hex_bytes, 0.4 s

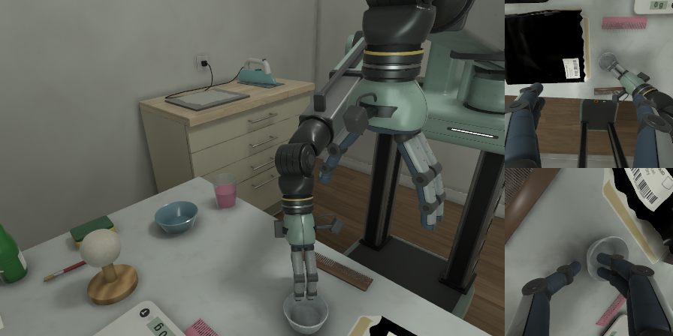R 71 472 430, 2 93 -38, 5 -38 -92, 22, tips 0 -20 145, 12 19 146, -12 19 146. L 148 216 353, 0 100 0, -68 0 73, 126, tips 0 75 145, 12 -74 147, -12 -74 147. Camera 509, -2 44 90, 100 5 0

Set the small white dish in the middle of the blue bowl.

7FE7F7839800800800E8680083F7FF8007CA7F58007CA7F5800800800800800800000800800800800800800800800800
